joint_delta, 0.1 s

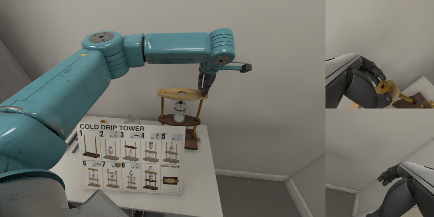R joints 103 60 -77 63 83 -70 3, 611 -490 397, 0 0 -100, 100 -1 0, 86, tips 15 -4 124, 24 97 126, 6 97 125. L joints 105 25 -92 85 60 -91 89, 609 154 342, 0 -1 -100, -87 -50 1, 30, tips 15 -25 124, 24 -70 126, 6 -70 125. Torso joints 309. Base. Head 33 42. Camera 138 46 651, 62 40 -67, 54 -84 0

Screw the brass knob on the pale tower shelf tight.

R497500499499501503500501t500499500i500501500m500500500 L499391485350527360707491t500496500i500506500m500505499 T502 E499500
